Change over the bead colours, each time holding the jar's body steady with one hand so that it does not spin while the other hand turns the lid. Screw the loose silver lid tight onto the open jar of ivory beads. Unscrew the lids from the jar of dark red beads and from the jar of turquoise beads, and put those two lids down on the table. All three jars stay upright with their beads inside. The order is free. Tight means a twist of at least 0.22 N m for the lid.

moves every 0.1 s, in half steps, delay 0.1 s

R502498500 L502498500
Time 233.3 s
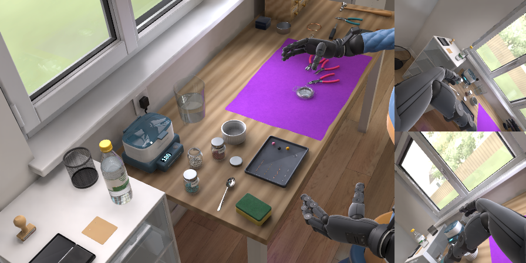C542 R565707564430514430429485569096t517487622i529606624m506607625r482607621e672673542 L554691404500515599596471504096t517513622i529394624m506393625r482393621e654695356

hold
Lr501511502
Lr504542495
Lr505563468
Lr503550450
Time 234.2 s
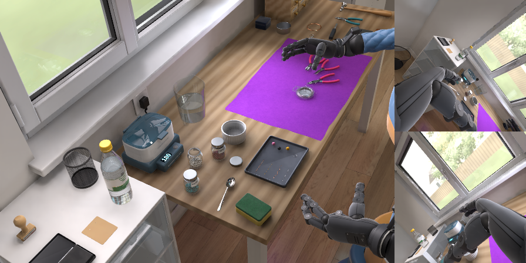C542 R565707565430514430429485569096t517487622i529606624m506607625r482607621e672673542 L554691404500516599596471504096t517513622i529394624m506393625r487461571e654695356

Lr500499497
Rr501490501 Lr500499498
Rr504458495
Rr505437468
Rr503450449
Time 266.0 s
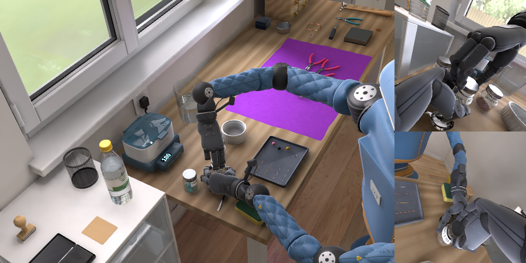C542 R491753499500600500511500401035t516520623i526572625m506570624r486543556e550718558 L491767500497544590600500504042t516483624i526426625m506424624r487458557e558740392

R504506499500524500500e515496513
R502506500500552500500
R502504500500572498500
R502504500498586498500
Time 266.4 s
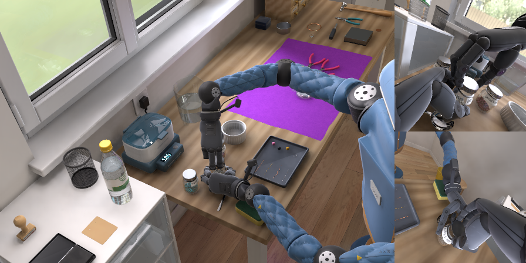C542 R490754499500600501485501401035t515520623i526572625m506571624r486543556e554717561 L491766500497544590600500504042t516483624i526426625m506424624r487458557e558740392

R502500500498586500500
R504500499500582500500
R502500500500580500500t505525494
R502500500500578500500
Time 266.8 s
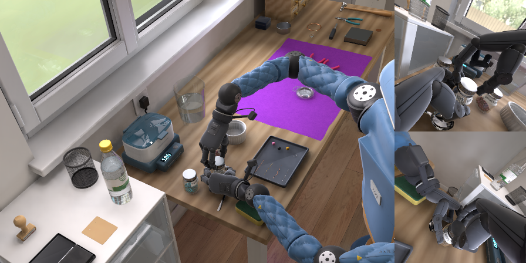C542 R490754499500600500429500430035t515520623i526572625m506570624r486543556e563714568 L491766499497544590600500504042t516483624i526426625m506424624r487458557e558740392

R504500499500578500500
R504500499500584500500
R502500500500590500500
R502500500500596500500
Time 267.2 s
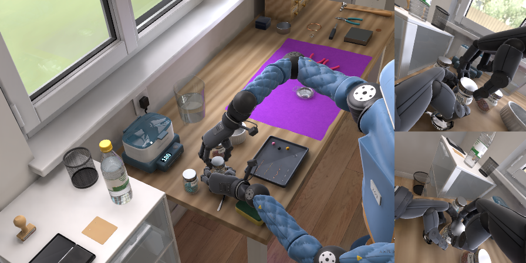C542 R491754500500600499401500484035t517519624i526572625m506570624r486543556e562715568 L491766499497544590600500504042t516483624i526426625m506424624r487458557e558740392

R504500499502598500500e433520446
R504500499502598500500
R502500498502598500500e430514430
R504500497502584500500e442486440
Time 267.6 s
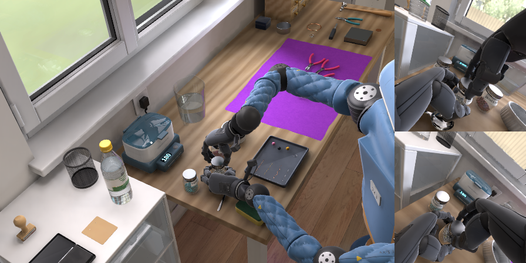C542 R491754500500600499416500554035t517519624i526572625m506570624r486543556e550719558 L491767500497544590600500504042t517483624i526426625m506424624r487458557e558740392

R504498497502566500500e457448457
R504498497500556498500e467428464
R504498499500560498500e467426457
R502498500500576500500e465426444
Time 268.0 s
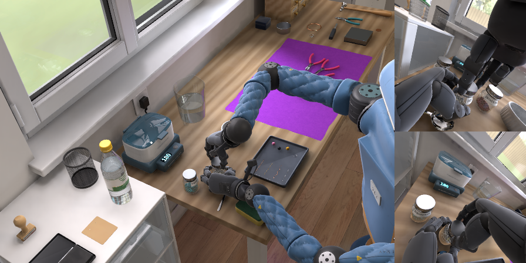C542 R491755500500600499453501588035t517519624i526572625m506570624r486543556e540710548 L491767499497544590600500504042t517483624i526426625m506424624r487458557e558740392

R502498500502580500500e471436444
R502496500502548500500
R502496500500516500500
hold
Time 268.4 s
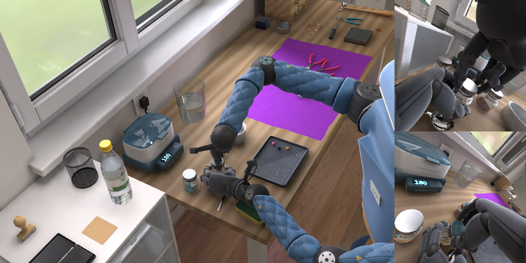C542 R491755500500600500495500600035t517519624i526572625m506570624r486543556e535697539 L491767500497544590600500504042t517483624i526426625m506424624r487458557e558740392

Rt503521495i499488498m500491497
Ri499489498
Rt503520496
Rt501509499i500495499m500496499
Rt501500500i500501500m500501500
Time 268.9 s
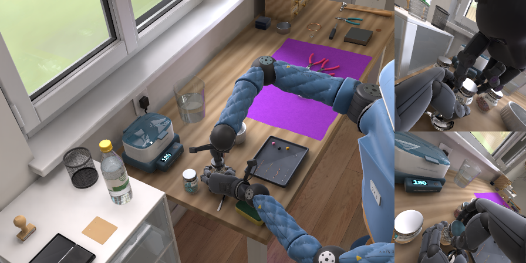C542 R491755500500600500495500600035t517519624i526572625m506570624r486543556e535697539 L491767500497544590600500504042t517483624i526426625m506424624r487458557e558740392

Rt500499500
Rt500499500i500502500m500502500
Rt500499500i500502500m500502500
Rt500497500i500504500m500504500 Lt509445473r500499499
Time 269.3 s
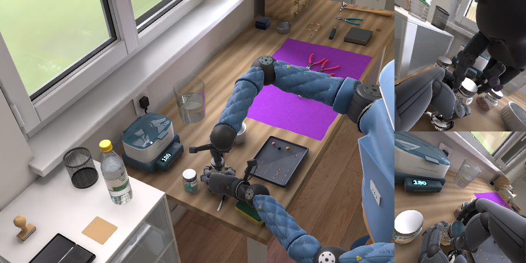C542 R491755500500600500495500600040t516516624i526574625m506572624r486543556e534697539 L491766500497544590600500504042t517483624i526426625m506424624r487458557e558740392

Rt500492499i501509500m500510500r500498504
Rm500510501r500497506
Rt500496500m500507500r500498507
Rm500503500r500499506
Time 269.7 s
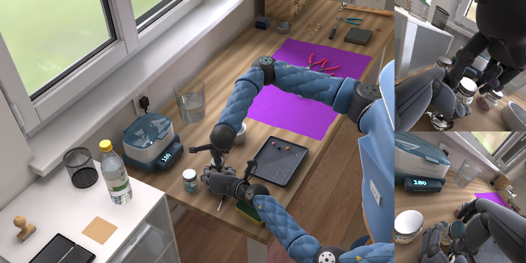C542 R491755500500600500495500600056t516509623i527582625m506582625r487541561e534697539 L491767500497544590600500504042t518483624i526426625m506424624r486457556e558740392

Rt501501501r500500504
Rr500500503
Rt500501500
hold
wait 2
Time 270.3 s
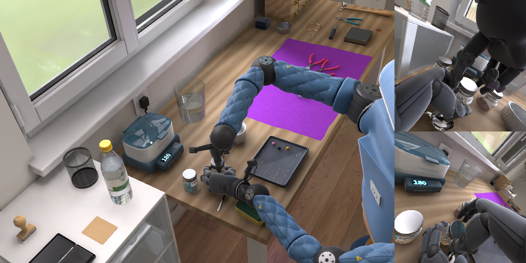C542 R491755500500600500495500600057t517510624i527583625m506584624r487540567e534697539 L491767500497544590600500504042t518483624i526426625m506424624r486457556e558740392

R501496496500482500500e502480498
R499494494500458500500e512458508
R501492496500434500500e524466528
R502496500500414500500e536484550
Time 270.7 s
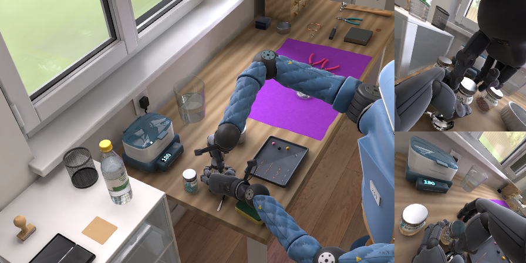C542 R491754499500600500473500596057t517510624i527583625m506584624r487540567e536693540 L491766499497544590600500504042t519483624i526426625m506424624r486457556e558741392

R504498499500404500500
R504498497500404500500
R504496497500404502500 Lt506445473
R504496499498404502500
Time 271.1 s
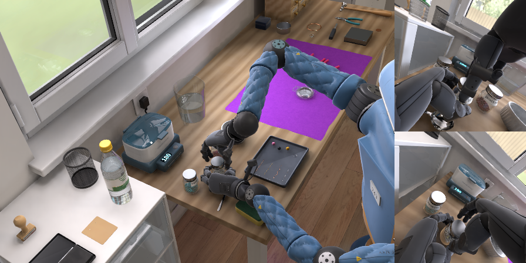C542 R491755499501600500416500554057t517510624i527583625m506584624r487540567e546692553 L491767500497544590600500504042t519483624i526426625m506424624r486457556e558741392

R502496500498406500500
R502498500500408500500
R502498500500416500500 L502498498
R502496500498426500500e528510519
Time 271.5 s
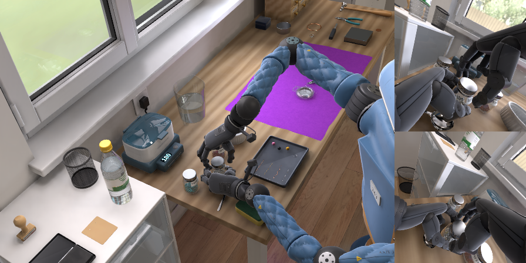C542 R491755499500600501401500486057t517510624i527583625m506584624r487540567e560699566 L491767500497544590600500504042t518483624i526426625m506424624r486457556e558741392

R502496500498430500500i500501500
R502496500498432500500
R502498502500432500500
R502498500500432502500
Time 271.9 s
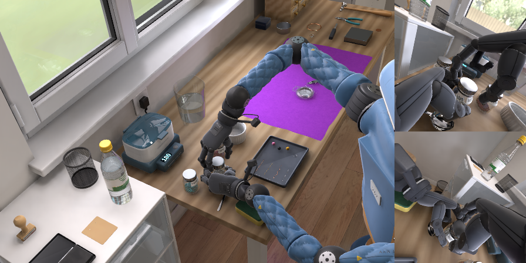C542 R491755499500600500422500437057t517510624i527584625m506584624r487540567e565701569 L491767500497544590600500504042t518483624i526426625m506424624r486457556e558740392

R502498500500432502500
R502496500500430500500
R504496499500424500500e456518472
R504498497500414500500
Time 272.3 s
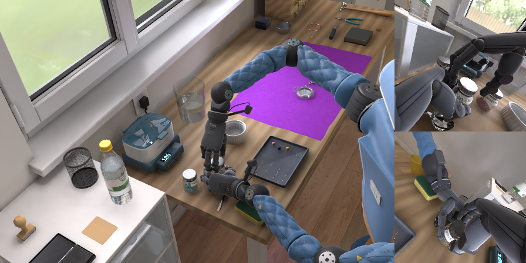C542 R491754499500600500465500406057t517510624i527584625m506583624r487540567e561701567 L491767499497544590600500504042t518483624i526426625m506424624r486457556e558740392

R504500499500416500500
R502496498500448502500
hold
hold
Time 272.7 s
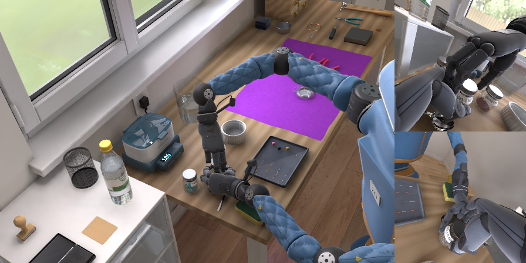C542 R491755499500600499512499401057t517510624i527584625m506584624r487540567e551704560 L490767499497544590600500504042t518483624i526426625m506424624r486457556e558741391

hold
Rt500503500i500497500m500497500 Lt505445473
R502496498500500500500t500505500i500495500m500495500
Rm500495500
Rt500504500i500495500m500495500
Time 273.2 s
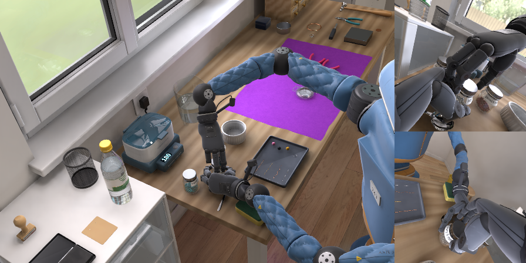C542 R491755499500600500512500401052t517512624i527581625m506581624r487540567e551704560 L491766500497544590600500504042t516483624i526426625m506424624r486457556e558741392

Rt500504500i500495500m500495500
Rt500504500i500495500m500495500
Rt500504500i499494500m500495500
Rt500504500i499494500m500495500
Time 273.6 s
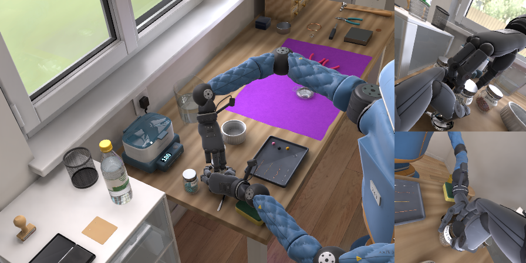C542 R491755499500600500512500401041t517517624i526575625m506575624r487540567e551704560 L491766500497544590600500504042t516483624i526426625m506424624r486457556e558740392

Rt500501500i500499500m500499500
Rt502524494i499489497m500490496r500500498
Rt505544483i498479493m500481492r500500497
Rt507554473i498472490m500474488r500500497
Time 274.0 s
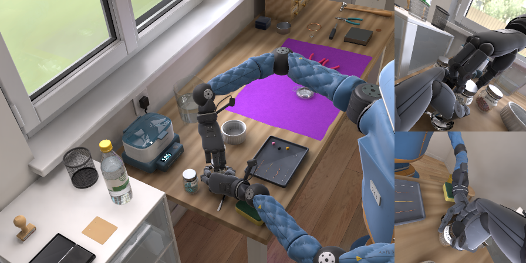C542 R491755499500600500512500401037t516518624i526572625m506572624r487540566e551704560 L491766500497544590600500504042t516483624i526426625m506424624r486457556e558740392

Rr500500497
Rt509553473i497469489m500472488r500500497
Rr500500497
Rm500471487r500500497
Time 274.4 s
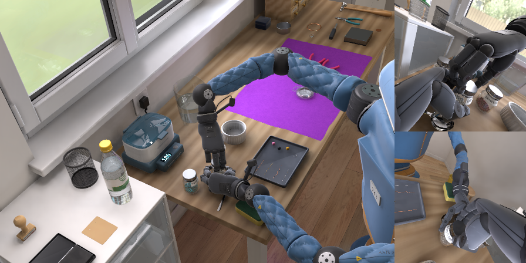C542 R491755499500600500512500401034t515521623i526572625m506572624r487540562e551704560 L490766499497544590600500504042t516483623i526426625m506424624r486457556e558740391

hold
Rt510553472m500472487r500501497
hold
Lt508445473
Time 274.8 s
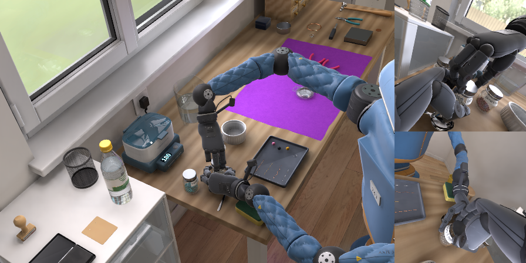C542 R491755499500600500512500401034t515521623i526571625m506571624r487541559e551704560 L490766499497544590600500504042t516483623i526426625m506424624r486457556e558740391

Rr500501499
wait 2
R504502499
R504506499500506500500
R502508500500540500500
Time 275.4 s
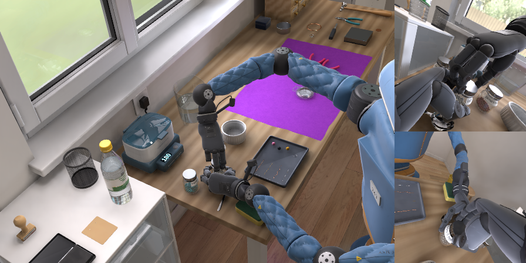C542 R491755499500600499511499401034t515521623i526572625m506572624r487542557e551704560 L490766499497544590600500504042t516483624i526426625m506424624r486457556e558740391

R502508500502576500500
R504506499500584498500
R504506497500578498500
R502506500500576500500e528494517
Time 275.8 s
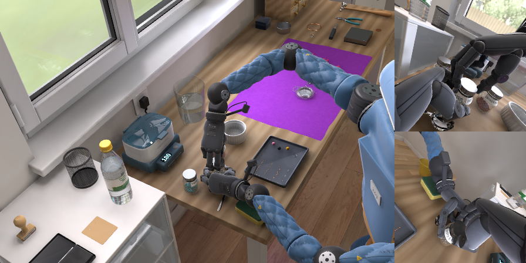C542 R491755499500600500461500408034t515521623i526572625m506571624r487542557e559704566 L491767499497544590600500504042t516483623i526426625m506424624r486457556e558740392

R502506500500574500500
R504506499500570500500
R504506497500570500500
R502506498502570498500
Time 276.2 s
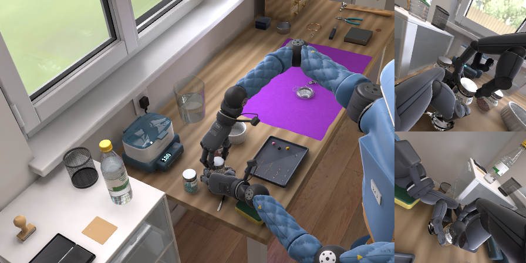C542 R491755499499600499415499447034t515521623i526571625m506571624r487542557e565704569 L490767499497544590600500504042t516483623i526426625m506424624r486457556e558740392

R502506500502568498500
R502506500500560500500
R502506500500552500500t512553472r500501500
R502506500502548498500
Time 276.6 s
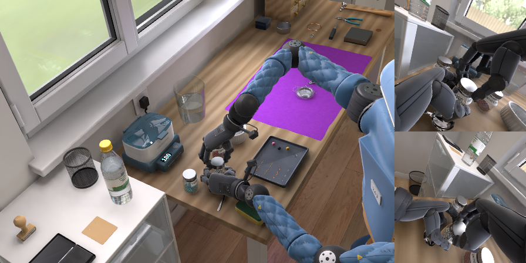C542 R491755499499600499401499485034t513521623i526571625m506571624r487542557e562703568 L491767499497544590600500503042t516483623i526426625m506424624r486457556e558740392

R502506500502542498500
R502506500502526500500
hold
Rt514554471 Lt509445473m500531487
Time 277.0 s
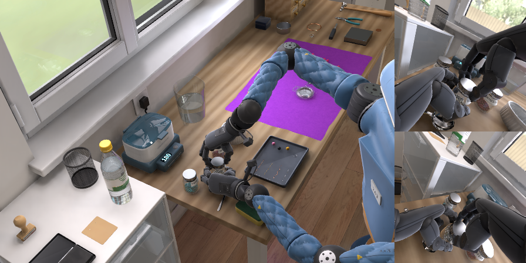C542 R491755499499600500400499508034t513520623i526571625m506571624r486543557e557703565 L491767499498544590600500503042t516483623i526426625m506423624r486457556e558739392

R502506500500504498500
hold
R504506501500506498500
R504506499502514498500
R502506500502520498500t515554471
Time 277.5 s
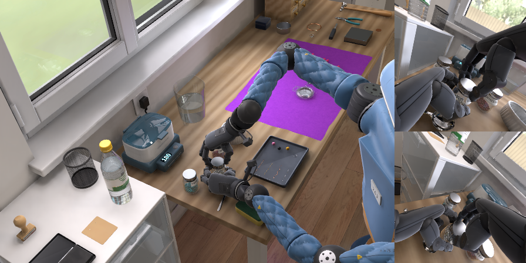C542 R491755499499600499400499509034t513520623i526571625m506571624r486543557e557703565 L491767499498544590600500503042t516483623i526426625m506424624r486457556e558739392

R502506500500516500500
hold
hold
hold
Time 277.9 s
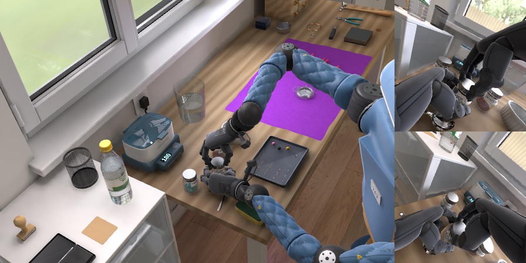C542 R490756499499600499402499518033t518521623i526570625m506571624r486543557e555703563 L491767499498544590600500503042t517483623i526426625m506424624r486457556e558739392

R504504499502514498500
R504504499502522498500
R504504499500516498500
hold
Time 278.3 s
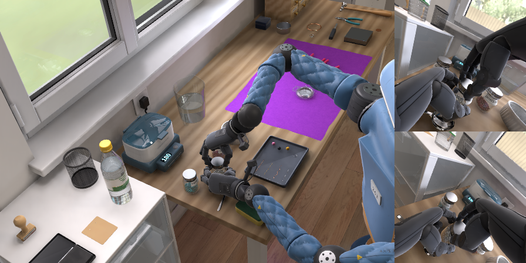C542 R490756498499600500403499525033t518521623i526569624m506571624r486543557e554702562 L491767499498544590600500503042t517483623i526426625m506424624r486457556e558739392

hold
hold
R504502501502490498500t510549476i498476491m500475490 Lt504469492i499515497m500517495
R504498501502478498500t509543482i498479493m500479492r500500499 Lt499500500i500501500m500501500
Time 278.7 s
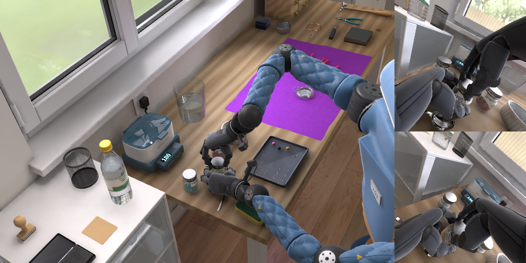C542 R490756498498600500403499525033t517521623i526569624m506571624r486543557e553703562 L491767499498544590600500502042t517483623i526426625m506424624r486457556e558739392

R504496499500472498500t508537487i498483495m500482494 Lt500501500i500499500m500499500
R504494499500472498500t505533489i499484496m500484495 Lt500501500i500498500m500498500
R504494499500484498500t502531490i499485496m500486495 Li500498500m500498500
Rt500528492i499485496m500487496 Lt500500499i500497500m500497500
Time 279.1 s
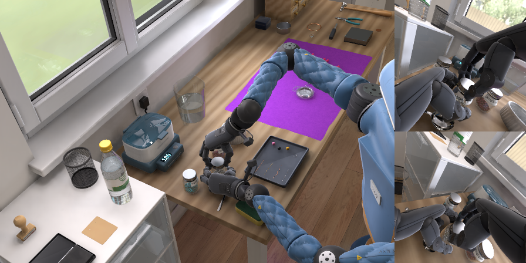C542 R491755499500600500400500505033t523521623i526571625m506571624r486543556e557703565 L491767500497544590600500503048t517487624i526424625m506422625r486457556e558740392

R502494498500500500500t499524493i499487496m500488496 Lt500507499i501492500m500492500r500502504
Rt498518496i499490497m500491497 L501496496t500511499i501488500m500488500r500503506
Rt498518496i499491498 L503488483t500509500r500502507
Rt498518496 L506480466t500502501i500497500m500497500r500501506
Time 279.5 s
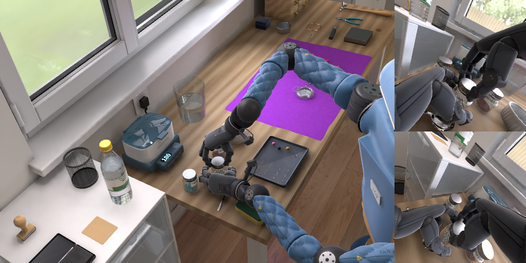C542 R491755499500600500400500504034t521520624i526570624m506571624r486543556e558703565 L490766499497544590600500504066t517495623i527414625m506412625r487460561e558740392

Ri499492498m500492497 L506476458t500498501m500501500r500500504e487490452
L505474454m500502500e486484450
L504464456502502500500t500498500m500502500r500500501e488478449
Rt500518497m500491498 L505452460r500500501e487470456
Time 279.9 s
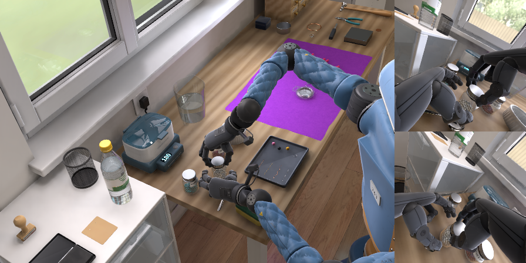C542 R491755499500600500400500505035t519520623i526571624m506572624r486543556e558704565 L491761490496544590600500504067t517495624i527413625m506411625r487460566e556739381

L506450468
L504454479
Rt500518496 L502472489
hold
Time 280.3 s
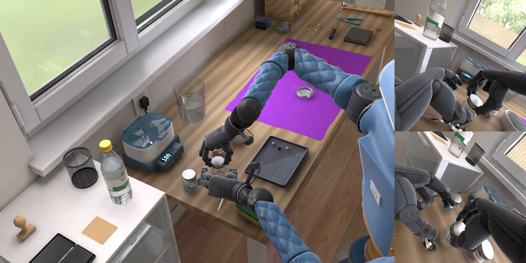C542 R491755499500600500400500505035t518519624i526570624m506572625r486543556e558703565 L491752484497543590600500503065t517494624i527413625m506412625r487460567e554733373

L504496499
hold
R502496500
R493490507
R479484518
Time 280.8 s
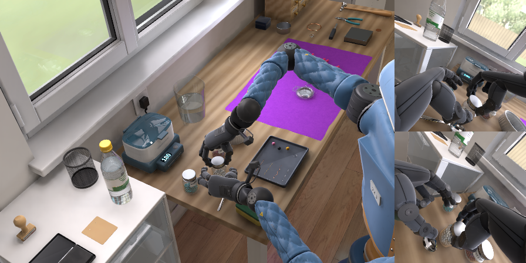C542 R491755499500600500400500505035t517519624i526570624m506572625r486543556e558703565 L491751484497543590600500503065t517494624i527413625m506412625r487460567e553732372

R466488527
R459496532
R458498537e498496498
R458498537t501519496i500492499m500490497r500500501
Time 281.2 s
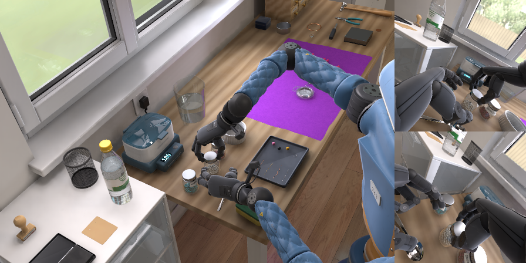C542 R483754505500600500400500505035t517519624i526570624m506572625r486543556e558704565 L491751484497543590600500503065t517494624i527413625m506412625r487460567e553732372

R456496537t500518496i500493499
R460500534t501520495i500491498m500489496
R470506524t501517497i500493499m500490497
R482510514t501520495i500491498m500489496
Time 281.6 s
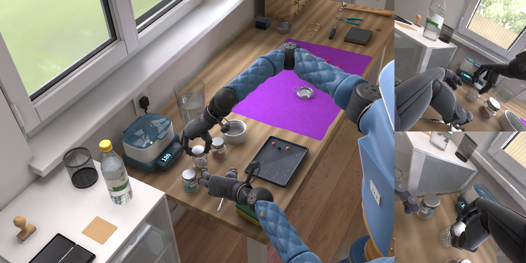C542 R474754513500600500400500504035t517520624i526570625m506572625r486543557e558703565 L491751484497543590600500503065t517494624i527413625m506412625r487460567e553732372

R493506505t501518497i500493499m500490497
Rt501519496i500492498
R502502502t502522495i500491498m500489496
Rt502524494i500490498m500488496
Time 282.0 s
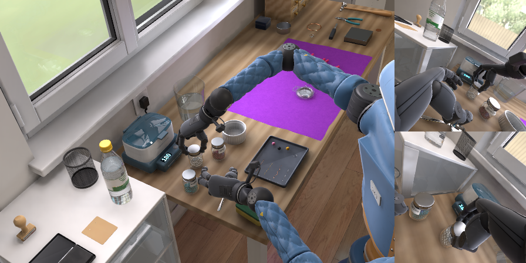C542 R471755515500600499400500504035t516519624i526570625m506572625r486543557e557704564 L491751484497543590600500503065t517494624i527413625m506412625r487460567e553732372

Rt501519496i500493498m500490497 L500498498500498500500
Rt500507499i500498499m500497499 L481504485500488500500
Rt500499500i500501500m500501500 L462512471500478500500e503512507
Rt500499500i500501500m500502500 L446520462500470500500e504510511
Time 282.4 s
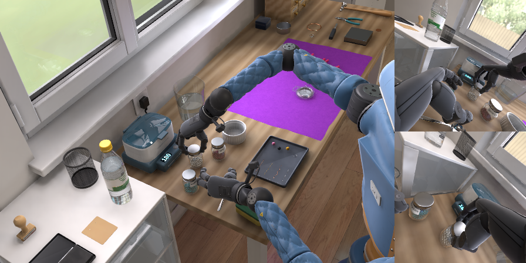C542 R471755515500600499400500504036t516519624i526570624m506572624r486543557e557704565 L489752483494544590600500507065t517494624i527413625m506412625r487460567e554734373

Rt500499500i500502500m500502500 L436524455500464500500e503510518
Rt500498500i500503500m500502500 L441522460500466500500e502506520
R504494497t500495500i501507500m500505500r500499501 L453516466500472502500e502506522
R502468498t500490499i501512500m500510500r500499505 L476506482500484502500e503506516
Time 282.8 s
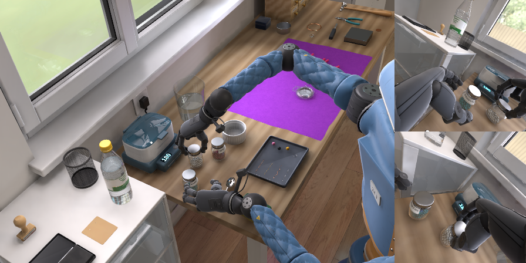C542 R471756515500600500400500505041t516516624i526572624m506574624r486543557e557704565 L475758474472544586595499531065t517494624i527413625m506412625r487460567e554736375

R503444493500502500500t500492500m500510500r500497507 L497500493
R500436467500512500500t501496500m500506500r500498507
R496444436500522500500i500502500r500499505
R492460408502532500500e432468434
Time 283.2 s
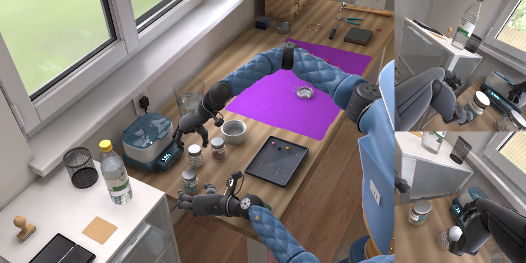C542 R471747513500600499400500509060t516507624i527584624m506585624r487540564e555701563 L471759472466543583593500537065t517494624i527413625m506412625r487460567e555736377

R495478397502538500500t500501500e425468417
R494486407500532500500r500500501e436476419
R497492429500524500500
R501492461500514500500
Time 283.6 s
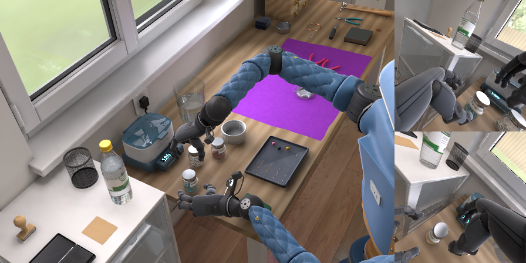C542 R468742492500600500406500533060t517508624i527584624m506585624r487540566e541695547 L471759472466543584593500537065t517494624i527413625m506412625r487460567e555736377

hold
L502496500
R502498500
hold
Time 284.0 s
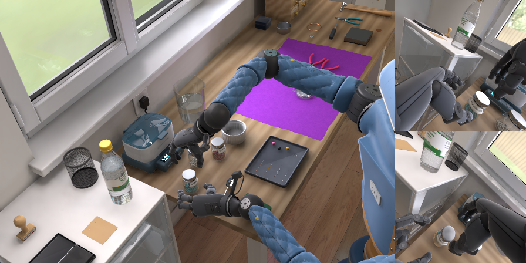C542 R468741487500600500408500539060t517508624i527584624m506585624r487540567e538694543 L471759472466543583593500537065t517494624i527413625m506412625r487460567e555736377

hold
R502514500t500502500i500499500m500499500
R500530500
R500540500
R500540500500502502500
